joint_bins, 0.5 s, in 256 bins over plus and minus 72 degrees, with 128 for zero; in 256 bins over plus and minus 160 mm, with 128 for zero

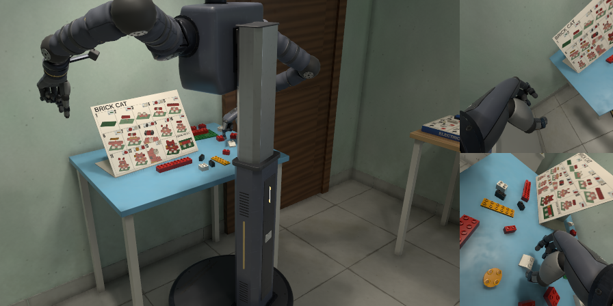R joints -47 44 12 107 83 -45 -73, 236 -360 52, 0 0 -100, 61 79 0, 31, tips 14 15 124, 15 79 126, 6 44 74, -10 40 66, -21 39 59. L joints 62 129 -77 131 114 -37 -28, 291 449 373, 0 0 -100, -94 34 0, 31, tips 15 -15 124, 15 -78 125, 6 -43 74, -10 -40 66, -21 -40 59. Torso joints 830. Base. Camera -778 1125 722, 52 -76 -39, -82 -57 -1

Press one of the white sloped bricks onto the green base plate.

132 127 124 122 129 128 123 63 129 132 129 128 125 129 128 128 128 128 128 128 128 128 128 128 128 128 128 128 128 128 82 128 128 128 128 128 128 128 128 128 128 128 128 128 128 128 128 128 128 128
